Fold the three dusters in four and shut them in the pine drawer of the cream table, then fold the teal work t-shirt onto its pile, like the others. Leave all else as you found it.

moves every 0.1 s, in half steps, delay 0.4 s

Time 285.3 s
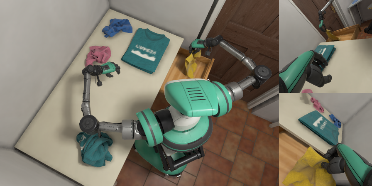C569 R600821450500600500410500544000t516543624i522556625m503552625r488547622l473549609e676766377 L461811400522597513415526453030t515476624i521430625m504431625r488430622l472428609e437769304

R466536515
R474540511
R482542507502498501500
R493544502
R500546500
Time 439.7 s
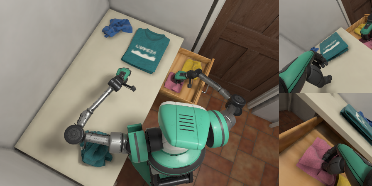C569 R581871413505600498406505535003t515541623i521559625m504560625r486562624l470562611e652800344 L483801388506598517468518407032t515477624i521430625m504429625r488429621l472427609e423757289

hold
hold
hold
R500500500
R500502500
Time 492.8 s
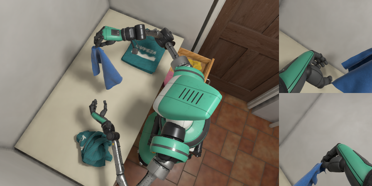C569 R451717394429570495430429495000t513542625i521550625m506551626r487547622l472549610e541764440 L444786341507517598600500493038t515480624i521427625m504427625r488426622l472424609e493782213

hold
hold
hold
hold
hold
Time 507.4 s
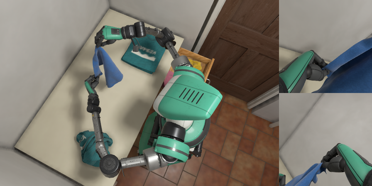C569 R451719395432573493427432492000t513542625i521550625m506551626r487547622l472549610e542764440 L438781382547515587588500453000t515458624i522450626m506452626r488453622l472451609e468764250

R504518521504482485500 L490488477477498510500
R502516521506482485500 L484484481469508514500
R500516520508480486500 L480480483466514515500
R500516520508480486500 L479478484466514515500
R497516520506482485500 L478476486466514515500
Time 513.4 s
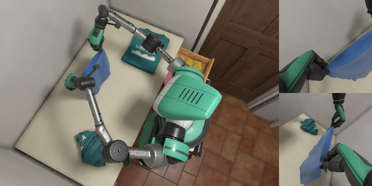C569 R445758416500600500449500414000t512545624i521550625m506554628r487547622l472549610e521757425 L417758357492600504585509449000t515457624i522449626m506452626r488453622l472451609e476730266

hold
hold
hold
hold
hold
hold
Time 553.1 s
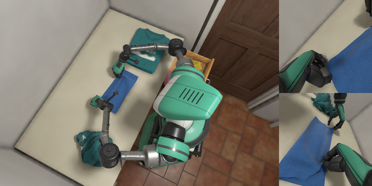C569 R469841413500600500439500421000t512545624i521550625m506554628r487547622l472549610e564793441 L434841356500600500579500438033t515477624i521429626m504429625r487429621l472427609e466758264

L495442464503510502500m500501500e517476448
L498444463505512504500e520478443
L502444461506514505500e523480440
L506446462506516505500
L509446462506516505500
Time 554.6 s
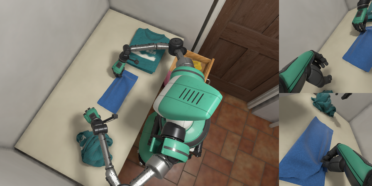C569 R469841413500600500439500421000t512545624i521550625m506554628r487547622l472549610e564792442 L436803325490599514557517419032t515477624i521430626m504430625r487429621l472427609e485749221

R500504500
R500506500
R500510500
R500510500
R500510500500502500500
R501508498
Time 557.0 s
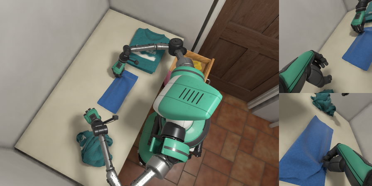C569 R468842413500600500438500422000t512545624i521551625m505554628r487548622l472549610e564792441 L437801324490599514555517418032t515477624i521430626m504430625r487429621l472427609e487749219

R504498505t500490499i500508500m500506499r501505499l502506499
R504498505
R502500507r500503500
R502500507
R504500505
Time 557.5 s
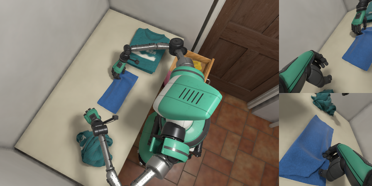C569 R469843414500600500438500422043t516518624i521575625m504576625r487573622l472577610e565792442 L437801324490599514555517418032t515477624i521430626m504430625r487429621l472427609e487749219

R504500505
R504500505
R504502505
R504502505
R502502507
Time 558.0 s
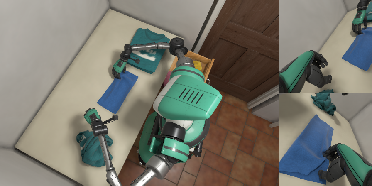C569 R470843416500600500438500422045t515517624i521576625m504577625r488577622l473579609e566791442 L437801324490599514555517418032t515477624i521430626m504430625r487429621l472427609e487749219

R504502505
R502502504
hold
hold
hold
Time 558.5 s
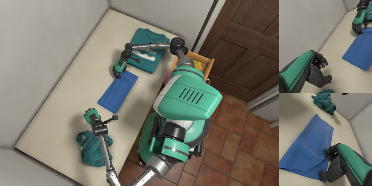C569 R471843417500600500438500422045t515517624i521577625m504577625r488577622l473579609e567791442 L437801324490599514555517418032t515477624i521430626m504430625r487429621l472427609e487749219

R500490500
R501480498i500499500
R500470497500498500500
R499466494501498498500
R499462492501498498500
R497464488500496500500
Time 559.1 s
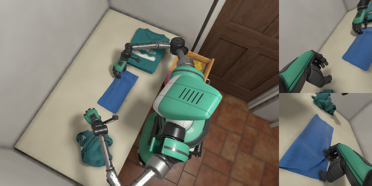C569 R471842418500600500438500422045t515517624i521577625m504577625r488577622l473579609e567791442 L437801324491599514555517418032t515477624i521430626m504430625r487429621l472427609e487749219

R496464482500496500500
R495466476500496500500
R494474478
R495482484500498500500
R497492490
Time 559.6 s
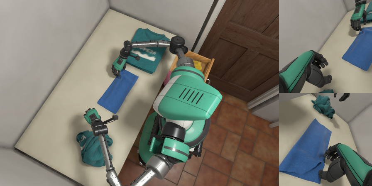C569 R470833415500600500440500420044t515517624i521576625m504577625r488577622l473579609e566789443 L437801324490599514555517418032t515477624i521430626m504430625r487429621l472427609e487749219

hold
R501498498
hold
hold
R500500500
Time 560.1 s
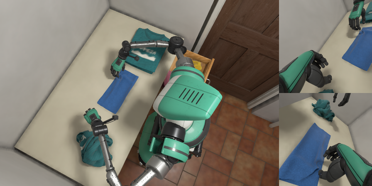C569 R469828411500600501441501419044t515517624i521576625m504577625r488577622l473579609e563789442 L437801324490599514555517418032t515477624i521430626m504430625r487429621l472427609e487749219

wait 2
R496508502500494500500
R492516501498488499500
R488524503498480499500
R485530504499476502500
R489536502500474500500
R493536502500476500500
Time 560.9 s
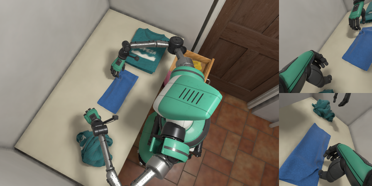C569 R469829411500600501442500418044t515517624i521576625m504577625r488577622l473579609e563789442 L437801324490599514555517418032t515477624i521430626m504430625r487429621l472427609e487749219

R496536502500482500500
R499534502
R501530498
R503522500502500501500
hold
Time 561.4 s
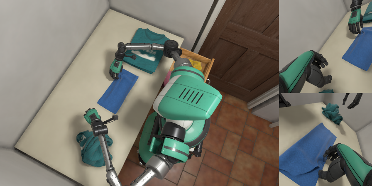C569 R466837412500600499461500408044t515517624i521576625m504577625r488577622l473579609e555794439 L437801324490599514555517418032t515477624i521430626m504430625r487429621l472427609e487749219

R500502500
hold
hold
hold
R500500500
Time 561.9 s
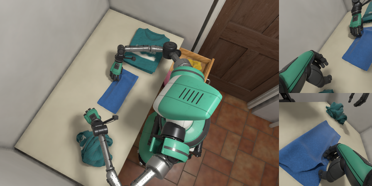C569 R466844412500600500464500407044t515517624i521576625m504577625r488577622l473579609e554797438 L437801324490599514555517418032t515477624i521430626m504430625r487429621l472427609e487749219

R500502500
R500504500
R500504500
R500506500t500501501
R500504500i500501500m500499501
hold
hold
Rt499501500
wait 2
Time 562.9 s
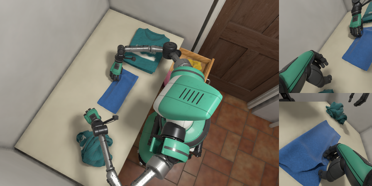C569 R466844412500600500464500407044t515517624i521576625m504577625r488577622l473579609e554797438 L437801324490599514555517418032t515477624i521430626m504430625r487429621l472427609e487749219

R502504501
hold
Rt499501499m500500499
R500504500
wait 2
Rt499498500i500503500m500504500r500504500l500503500
R500504503t499491500i500510500m500511500r500509500l500509500
R501504506t499483500i500517499m500518500r500514500l500510500
R502504507t500478500i500521499m500521500r500514500l500509498
R502504507498500499500t500480499i500513499m500517499l500506498
R502504507t501486498i500502500m500511499l500506498
R502504507t501497499i500497501m500504500r500499500l500502499
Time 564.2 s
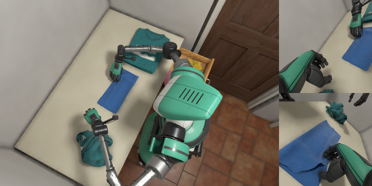C569 R466844412500600500464500407050t515516624i521580625m504580625r487581622l473584609e554797438 L437801324490599514555517418032t515477624i521430626m504430625r487429621l472427609e487749219

R502504507t501515502i500492502m500493501r500496500l500498501
R502504507t501530502i500487502m500487502
R501504508500500500500t502539499i500481501m500484501
R501506508t501528498i500487500r500498500l500498501
R502508507t501515497i500490498m500489499r500494500l500494501
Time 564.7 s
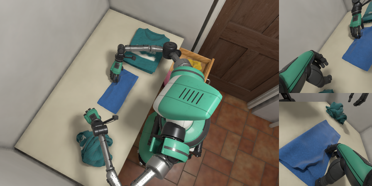C569 R466845414500600499464499407093t515492623i521598625m504602624r487595622l472595607e554797438 L437801324490599514555517418032t515477624i521430626m504430625r487429621l472427609e487749219

R502506507i500490498m500487499r500488500l500489501
R503504510500500500500t500499499i500491498m500488499r500485500l500486500
R503504510t499496500m500492500r500486500l500487500
Rt499495501i500498500r500490500l500491500
Rt499495502i500501501m500498501l500495500
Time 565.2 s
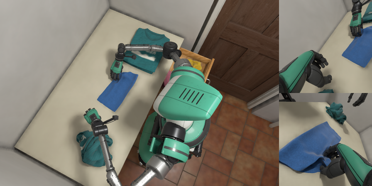C569 R466844415500600499464499407038t516530624i521580627m504587625r487590622l472592608e555797438 L437801324490599514555517418032t515477624i521430626m504430625r487429621l472427609e487749219

Rt500496501
Rm500498501r500498500l500498500
Ri500499500r500498500l500497500
Rt500498501l500498500
hold
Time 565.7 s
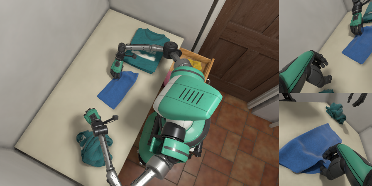C569 R467844416499600498465498406030t516528623i521571625m504574624r487569622l472572609e555796438 L437801324490599514555517418032t515477624i521430626m504430625r487429621l472427609e487749219

Rr500499500
Rm500498500l500499500
Rr500499500
hold
hold
Rr500499500l500499500
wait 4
R502496501
R500490503t499495500i500503500m500501500r500505500l500504500
R499480502t500491500i500507500m500506500r500511500l500511500
R500470500t500490500i500509500m500509500r500514500l501512500
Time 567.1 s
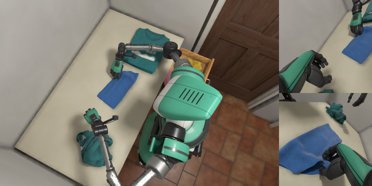C569 R467844416499600498465498406030t516526624i521571625m504572625r488565622l472567609e555796438 L437801324490599514555517418032t515477624i521430626m504430625r487429621l472427609e487749219

R500464497t500492500l501509500
R499466494t500496500l500506500
R497472490500504500500
R497476490501510498500
R498478486501512498500
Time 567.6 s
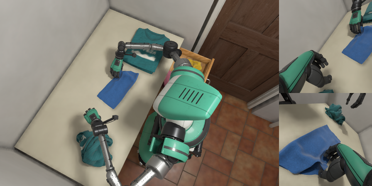C569 R467841417500600498464498407045t515517624i521577625m504577625r488576622l472577609e555795438 L437801324491599514555517418032t515477624i521430626m504430625r487429621l472427609e487749219

R499478482501512498500
R497478478501510498500
R498478473503510500500
R498482469503512500500
R500484467501512498500
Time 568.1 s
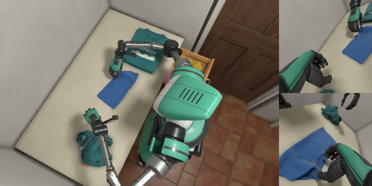C569 R466833414500600499458499409052t515513624i521580625m504580625r488580622l472583609e555793439 L437801324491599514555517418032t515477624i521430626m504430625r487429621l472427609e487749219

R499486462500510500500
R497490460500510500500
R498494466501510498500
R499496474
R501498486500502500500
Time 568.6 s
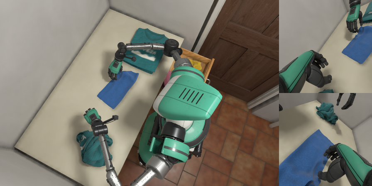C569 R466828407501600501450502414052t515513624i521580625m504580625r488580622l472583609e556792440 L437801324491599514555517418032t515477624i521430626m504430625r487429621l472427609e487749219

hold
L502500501
hold
hold
hold
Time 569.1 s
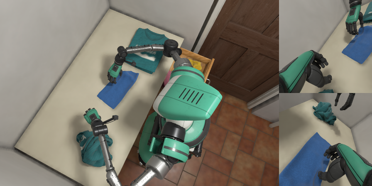C569 R465827399502600502444503417052t515513624i521580625m504580625r488580622l472583609e555793439 L437801324491599514555517418032t515477624i521430626m504430625r487429621l472427609e487749219

R502506494500502500500
R506514489
R508524483500502500500
R509532482502504501500
R508536483502504501500
R505538486500504500500
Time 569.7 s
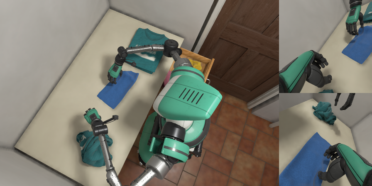C569 R465828399502600502443502418052t515513624i521580625m504580625r488580622l472583609e555793439 L437801324491599514555517418032t515477624i521430626m504430625r487429621l472427609e487749219

R503540492e506506499
R502538494
R501530498
R501524498
R500514500
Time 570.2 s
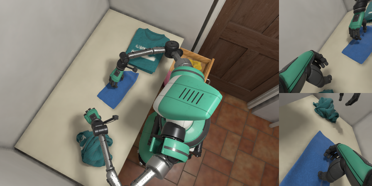C569 R467836395502600502441503419052t515513624i521580625m504580625r488580622l472583609e558795439 L437801324490599514555517418032t515477624i521430626m504430625r487429621l472427609e487749219

hold
hold
hold
R501500498
R500504500
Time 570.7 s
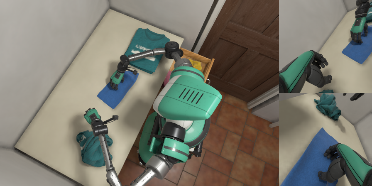C569 R467843394502600502441503419052t515513624i521580625m504580625r488580622l472583609e558797438 L437801324490599514555517418032t515477624i521430626m504430625r487429621l472427609e487750219

R502508501
R502508501
R502508501
R502510501
hold
Rm500500501
hold
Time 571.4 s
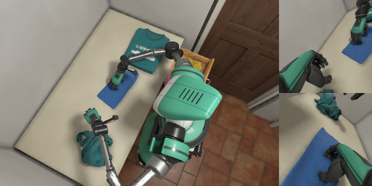C569 R467844394501600502441502419052t515513624i521580625m504580625r488580622l472583609e558797438 L437801324490599514555517418032t515477624i521430626m504430625r487429621l472427609e487749219

R502510501
Ri500501501
hold
Rm500501501
R502510501m500501501
hold
Ri500502500
hold
Rt500505500i500495500m500495501r500495500l500496500
Rm500495500
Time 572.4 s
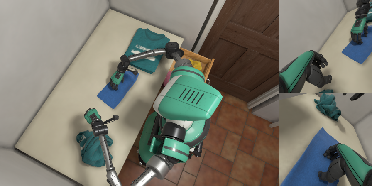C569 R467844394500600501441501419051t515513624i521579626m504580625r488580622l472583609e559798438 L437801324490599514555517418032t515477624i521430626m504430625r487429621l472427609e486750219

Rt500505500i500495500m500495500r500495500l500496500
R503510502t500504500i500494500m500495500r500494500l500496500
R503510502502500497500t500504500i500494500m500495500r500494500l500496500
Rt500504500i500494500m500495500r500494500l500496500
Rt500504500i500493499m500495500r500494500l500496500
R503510502502500497500t500504500i500493499m500495500r500494500l500496500
Rt500505500i500494500m500495500r500494500l500495500
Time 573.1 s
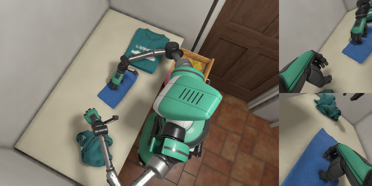C569 R467844394500600501441501419040t515519624i521575626m504574625r488572622l472577609e558798438 L437801324490599514555517418032t515477624i521430626m504430625r487429621l472427609e487750219

R503510502504500498500t500505500i500496500m500496500r500494500l500495500
Rt500505500i500495500m500496500r500494500l500495500
R503510502504500495500t500506500i500495500m500496500r500494500l500494500
Rt500506500i500495500m500496500r500494500l500494500
Rt500506500i500495500m500496501r500494499l501494500
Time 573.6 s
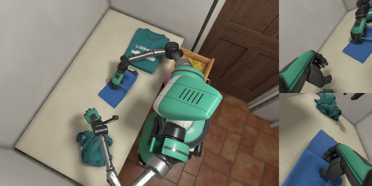C569 R467844394501600502441502419028t515524625i521567625m504566625r488563622l472570609e558798438 L437801324490599514555517418032t515477624i521430626m504430625r487429621l472427609e487750219

R502510504502500497500t500506500i500495500m500496501r500494499l501494500
Rt500506499i500495500m500495500r500494500l500494500
R502510501504500498500t499507499i500495500m500495500r500495500l500494500
Rt499506500i500495500m500495500l500494500
R503510502502500497500t500504500i500499500m500495500l500494500
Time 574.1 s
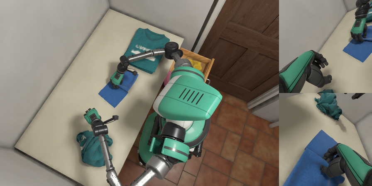C569 R467844394502600503441504419015t515531625i521562625m504561625r487554622l472562610e558798438 L437801324490599514555517418032t515477624i521430626m504430625r487429621l472427609e487750219

Rt500502499m500494499l500495500
Rt501512496i500494498m500497498r500501500l500499499
Rt503527491i500487496m500494497
Rt505539482i499481492m501491495
Rt506541479i498479490m501489495
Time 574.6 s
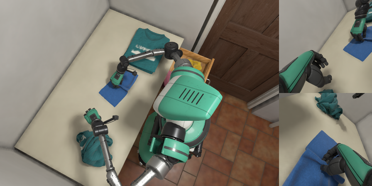C569 R467844394503600505441506420007t515534626i521557626m504555626r487548622l472551610e557797438 L437801324490599514555517418032t515477624i521430626m504430625r487429621l472427609e487749219

hold
hold
hold
hold
hold
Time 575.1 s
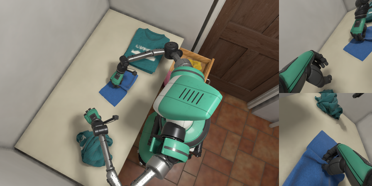C569 R467844394503600505441506420001t513539624i522555626m504554625r487549622l472551609e557797438 L437801324490599514555517418032t515477624i521430626m504430625r487429621l472427609e486749219

R500500500
R503498500
R501490498498498499500m501489494
R501480498497498500500i495480491m501488494r500499500l500499500
R500474500
R502474501499500502500t508537480
R500474500498500503500
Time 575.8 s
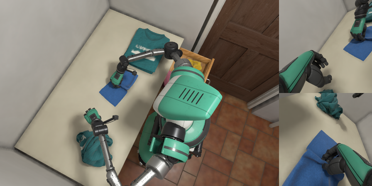C569 R467844395504600505441507420000t512540624i524554625m504555626r487549622l472551609e557797438 L437801324490599514555517418032t515477624i521430626m504430625r487429621l472427609e487750219

R500474500
R502474501497500500500
R502474501497500500500
R500474500497500500500
R500476500497500500500
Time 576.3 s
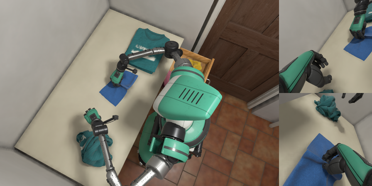C569 R467838394502600504441504419000t511541624i523554626m505556626r487548622l472550609e557796439 L437801324490599514555517418032t515477624i521430626m504430625r487429621l472427609e487749219

R500480500
R500486500
R500492500499500502500
hold
hold
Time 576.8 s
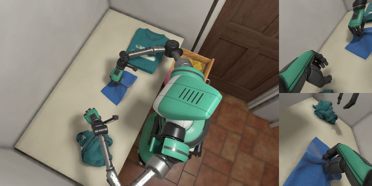C569 R467831394501600501441502419000t511541624i523554626m505556626r487548622l472550609e557794440 L437801324490599514555517418032t515477624i521430626m504430625r487429621l472427609e487749219

R500490500
R500478500
R500464500
R500458500
R500454500m500486493
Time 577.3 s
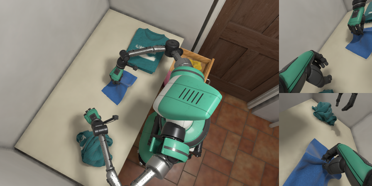C569 R467829394501600501441501419000t511541624i523554626m505556626r487548622l472550609e557794440 L437801324491599514555517418032t515477624i521430626m504430625r487429621l472427609e487750219

R500452500
R500452500
R503454500
R503454500499500502500i496480490
R502454501
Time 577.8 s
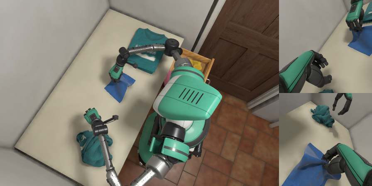C569 R467822394501600501441501419000t511541624i523554626m505556626r487548622l472550609e556791440 L437801324490599514555517418032t515477624i521430626m504430625r487429621l472427609e487749219

R502452504500502500500
R505450504498504499500
R508448506498506499500e498478506
R510448510500506500500
R512452514500504500500
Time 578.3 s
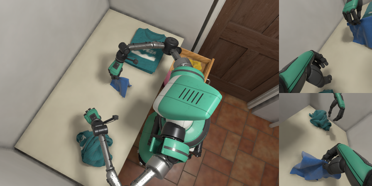C569 R468808395500600500441500419000t510541624i522554626m504556626r487548622l472550609e554788441 L437801324490599514555517418032t515477624i521430626m504430625r487429621l472427609e487750219

R514458515500504500500
R515470516500506500500
R516478515500506500500
R518486516500508500500
R518488519501508498500
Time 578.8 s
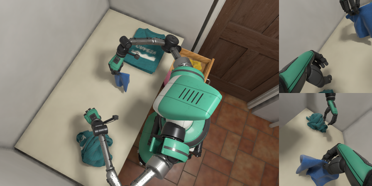C569 R469796396500600500438500422000t510541624i522554625m504556626r487548622l472550609e553783442 L437801324491599514555517418032t515477624i521430626m504430625r487429621l472427609e487750219

R522490521501508498500
R523490522500508500500
R526490525500510500500
R530492527500510500500
R532492531500510500500
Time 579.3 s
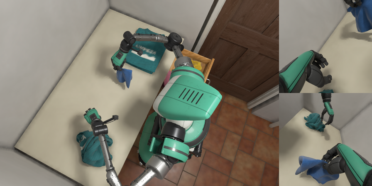C569 R474790401500600500433500425000t510541624i522554625m504556626r487548622l472550609e558780444 L437801324491599514555517418032t515477624i521430626m504430625r487429621l472427609e487750219

R533492532500508500500
R535494534498508499500
R535494536498508499500
R538496539500510500500
R540496540500510500500
